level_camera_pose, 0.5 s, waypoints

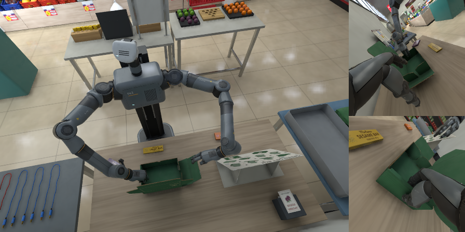R -253 1147 264, 1 99 -17, 99 2 17, 3, tips 17 37 122, 24 56 123, 6 56 124, -14 43 57. L 131 1016 346, -25 97 -5, 95 26 18, 96, tips 17 13 122, 29 -106 123, 6 -107 125, -13 -40 67. Base. Camera 1975, -3 83 55, 100 4 0
R437787316501599483599502517003t500500500i500500500m500500500r500500500 L533754336475597495595526518096t500500500i500500500m500500500r500500500 B500500500

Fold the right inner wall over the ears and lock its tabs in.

R435786315501599484598502517000t504530486i499487495m500485493 L533754336475597495595526519096
